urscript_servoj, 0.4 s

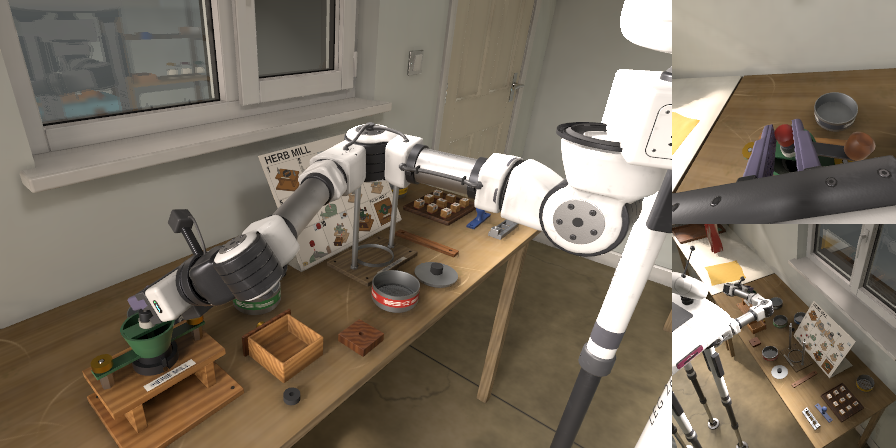R joints 21 92 -97 111 -151 90 98, 821 245 200, 87 -7 -49, -7 -100 0, 21. Torso joints 648. Base. Camera 372 637 590, 32 -84 -45, -93 -37 2
servoj([0.3674, 1.6040, -1.6951, 1.9311, -2.6394, 1.5670, 1.7116])
rq_move(207)
set_torso([0.648])
set_base([0.000, 0.000, 0.0000])

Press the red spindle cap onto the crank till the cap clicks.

servoj([0.3670, 1.5989, -1.7005, 1.9268, -2.6455, 1.5625, 1.7131])
rq_move(255)
set_base([0.000, 0.000, 0.0001])
